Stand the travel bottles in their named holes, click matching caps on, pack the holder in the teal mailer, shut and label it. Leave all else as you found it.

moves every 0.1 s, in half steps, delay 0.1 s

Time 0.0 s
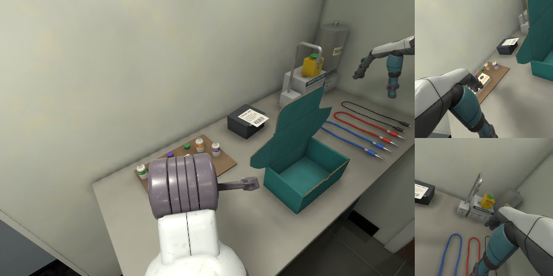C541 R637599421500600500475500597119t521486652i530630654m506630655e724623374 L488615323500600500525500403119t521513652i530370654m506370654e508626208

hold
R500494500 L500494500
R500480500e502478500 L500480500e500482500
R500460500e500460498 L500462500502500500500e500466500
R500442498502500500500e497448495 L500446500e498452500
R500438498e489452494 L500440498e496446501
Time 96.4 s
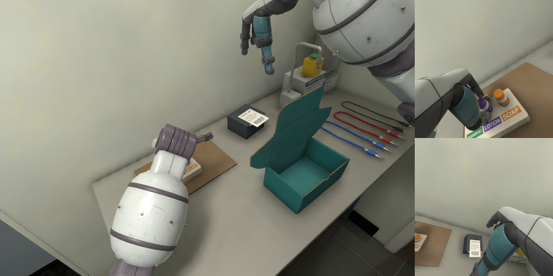C541 R531559398500600500469500595085t521486652i522630652m509554593e626577353 L460639375493600508561510421018t521469652i522414654m509446581e450627245

hold
Lm500498499
hold
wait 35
Lt504474492
hold
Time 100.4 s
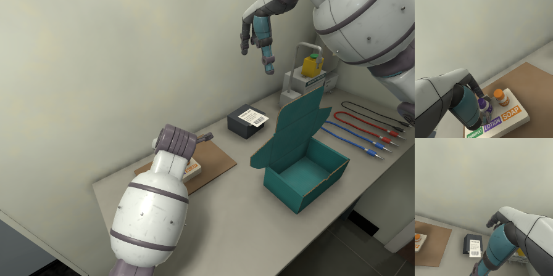C541 R531559398500600500469500595085t521486652i522630652m509554593e626577353 L460639375493599508561510421019t521469652i522414654m508444579e450627245

Lt504474493
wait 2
L500486500
L500466500
L500444502t503473492
L500430500
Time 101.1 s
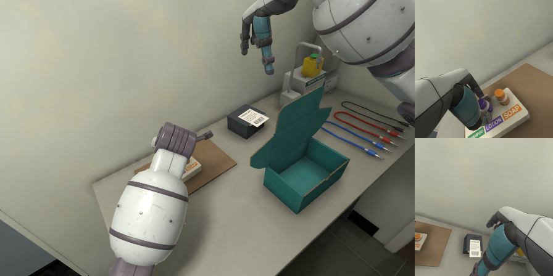C541 R531559398500600500469500595085t521486652i522630652m509554593e626577353 L460636375493599508561510421019t522469653i523415654m509444579e450627246

L498418500500502500500
L494416499500504500500
L482432501500510500500e478464515
L473454502500514500500
L469476502500516500500
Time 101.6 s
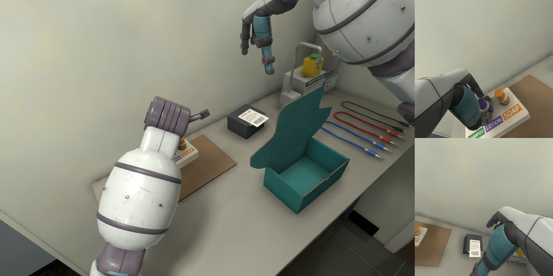C541 R531559398500600500469500595085t521486652i522630652m509554593e626577353 L459618376493599508558511419019t523469653i523415654m508444579e447620252

L478492501500514498500
L486498500
L496498499500502500500
hold
L502500500
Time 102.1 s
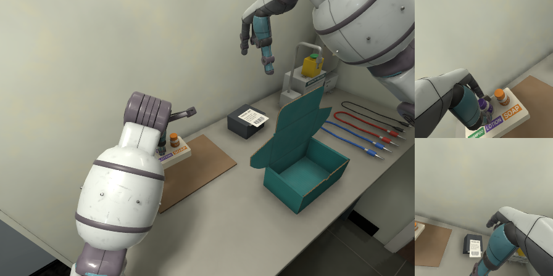C541 R531559398500600500469500595085t521486652i522630652m509554593e626577353 L454615376494599509551510414019t522469653i523415654m509444579e444617250

hold
hold
hold
Lt502472492 B498499500
B497497501
B495496501
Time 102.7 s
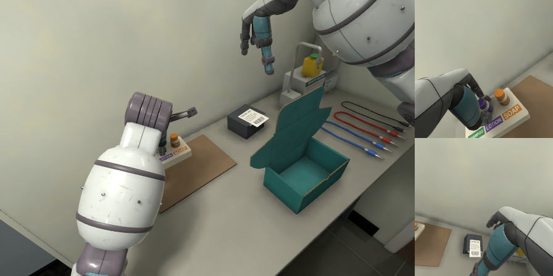C541 R531559398500600500469500595085t521486652i522630652m509554593e626577352 L454615376494599509551510414019t522469653i523415654m508444579e444617250

B494496501
B493495501
B493494502
B492494502
B492494502
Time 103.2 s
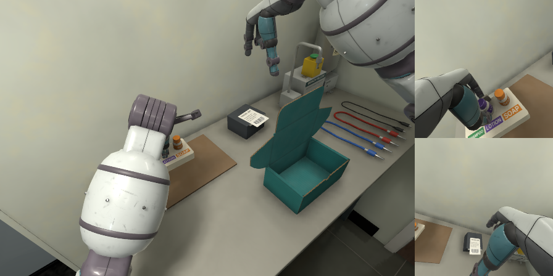C541 R533559395500600500468500595085t521486652i522630652m509554593e629577351 L457615373494599509551511415019t522469653i523415654m508444579e447617247

B491493501
B491493502
B491493502
Lt502473492 B492494502
B493494501
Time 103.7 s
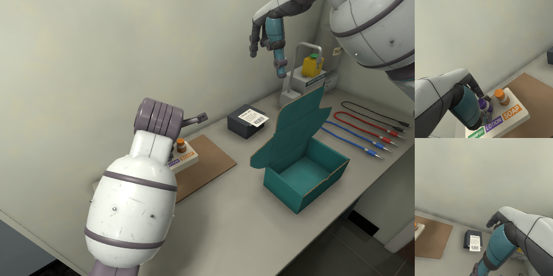C541 R537559391500600500467500595085t521486652i522630652m509554593e632577348 L460615369494599509552511415019t522469653i523415654m509444579e451617243

B494495501
B495496501
Lt501472492 B496497501
B497498501
hold
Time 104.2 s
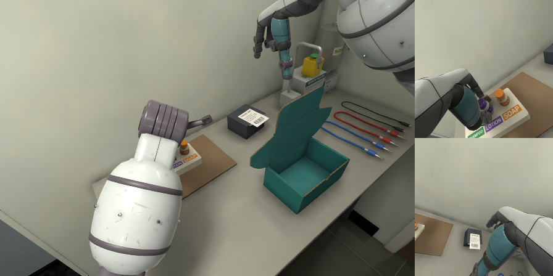C541 R539559389500600500467500594085t521486652i522630652m509554593e635577346 L463615367494599509552511415019t522469653i523415654m508444579e454617240

B499499500
Lt503473492 B498499500
B497498500
B496497501
B495496501
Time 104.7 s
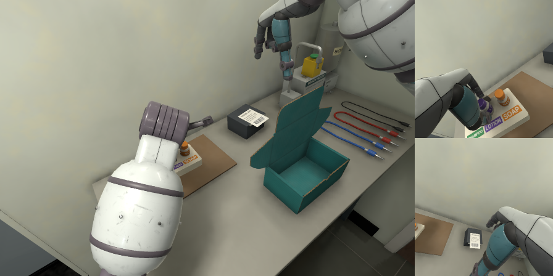C541 R540559389500600500467500594085t521486652i522630652m509554593e636577345 L463615366494599509552510415019t521469653i523415654m508444579e455617239

B494495501
B493494501
B492493502
B491493502
B491493502
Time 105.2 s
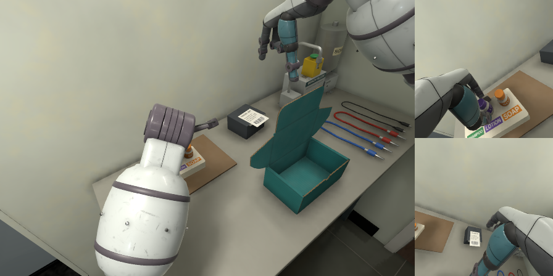C541 R543559386500600500467500594085t521486652i522630652m509554593e639577343 L466615363494599509552510416019t521469653i523415654m508444579e458617237

B491494501
B492494502
B492494502
B493494502
B493495501
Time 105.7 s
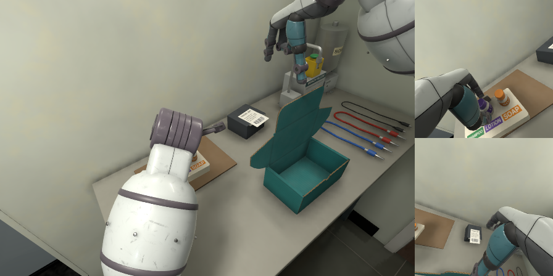C541 R546559383500600500466500594085t521486652i522630652m509554593e642577341 L470615359494599509553511416019t521469653i523415654m508444579e462617233

B495496501
B496497501
B497498500
hold
B499499500
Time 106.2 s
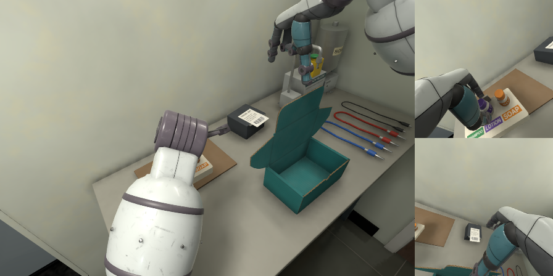C541 R548559381500600500466500594085t521486652i522630652m509554593e644577339 L472615357494599509553511416019t521469653i523415654m508444579e465617231

L500498500 B499498501
B497498501
B496497501
B494496501
B494495501
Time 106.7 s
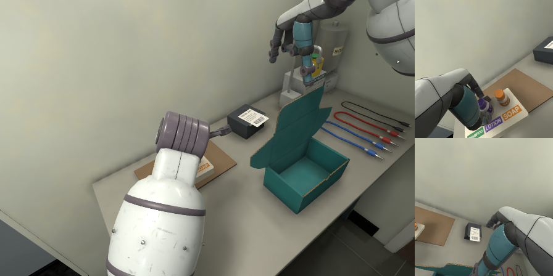C541 R549559380500600500466500594085t521486652i522630652m509554593e645577338 L473615356494599509553510416019t521469653i523415654m508444579e466617230

B493494501
B492493502
B491493502
B491493502
B491494501
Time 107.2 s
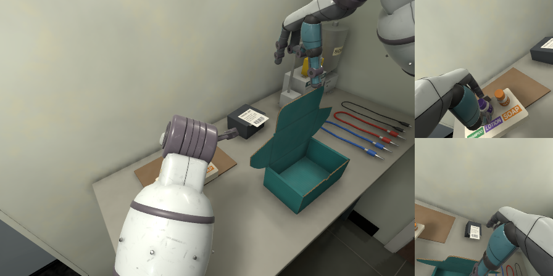C541 R552559377500600500465500594085t521486652i522630652m509554593e649577336 L476615353494599508554510416019t521469653i523415654m509444579e470617226

B492494502
B492494502
B493494502
B493495501
B495496501
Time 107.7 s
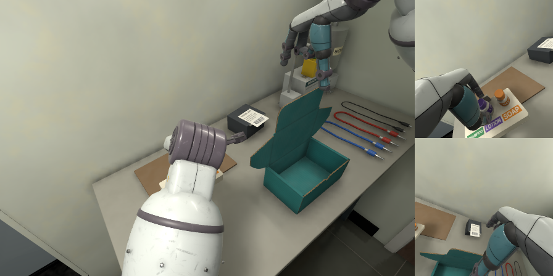C541 R555559374500600500464500593085t521486652i522630652m509554593e652577334 L479615349494599509554511417019t521469653i523415654m508444579e474617223

B496497501
B498498500
hold
B499499500
B498499501
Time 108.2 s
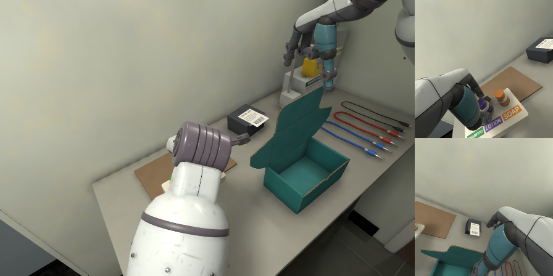C541 R557559373500600500464500593085t521486652i522630652m509554593e654577332 L481615348494599509554511417019t521469653i523415654m508444579e476617222

B497498501
B496497501
B494495501
B493494501
B492494501
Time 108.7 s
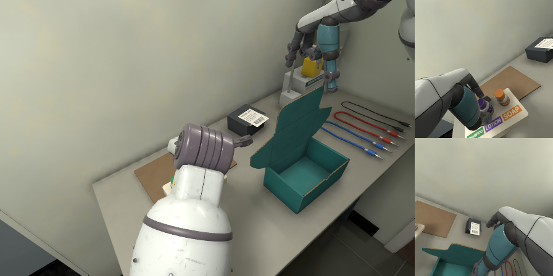C541 R558559372500600500464500593085t521486652i522630652m509554593e655577331 L482615346494599508555510417019t521469653i523415654m508444579e478617220

B492494502
B491494502
B491493502
B491493502
B492493502
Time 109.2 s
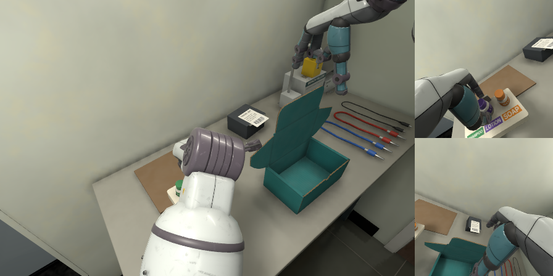C541 R561559368500600500463500593085t521486652i522630652m509554593e659577329 L486615343494599508555511417019t521469653i523415654m508444579e482617216

Lt503472492 B492494501
B493495501
B494495501
B495496501
B496497501
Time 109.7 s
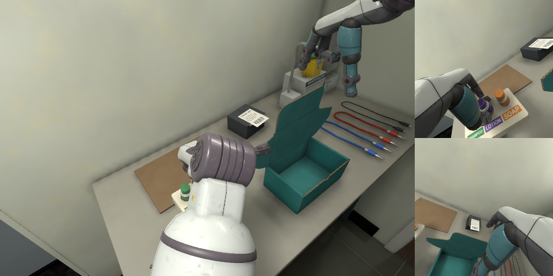C541 R564559366500600500463500593085t521486652i522630652m509554593e662577327 L489615340494599509556511418019t522469653i523415654m509444579e486617213

hold
hold
B499499500
B498498500
B497497501
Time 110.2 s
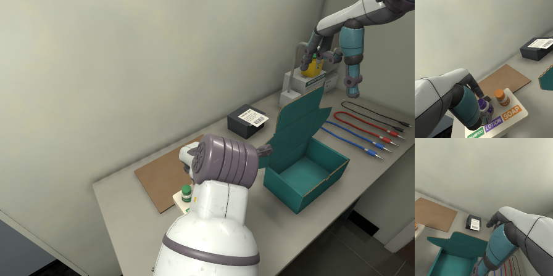C541 R565559365500600500463500593085t521486652i522630652m509554593e663577326 L490615339494599508556510418019t522469653i523415654m508444579e487617212

B495496501
B494496501
B493495501
B492494502
B492493502
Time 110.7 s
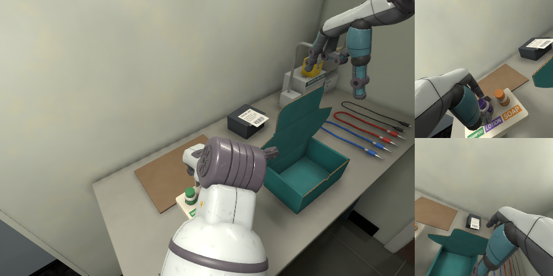C541 R567559363500600500463500593085t521486652i522630652m509554593e665577325 L492615337494599508556511418019t522469653i523415654m508444579e489617210

B491493502
B491493501
B491493502
B492494502
B493494502
